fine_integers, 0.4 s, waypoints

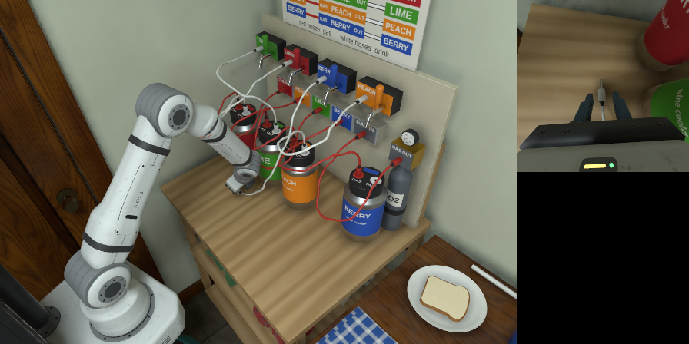R 604 44 53, 23 48 -84, 97 -19 16, 36. Base. Camera -83 -614 966, 57 47 -67, 56 -82 -9
60357,4392,5332,-21329,-18426,-7536,3550,0,0,0

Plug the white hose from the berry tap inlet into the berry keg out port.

60606,5123,3433,-21833,-18549,-7108,3550,5,4,5
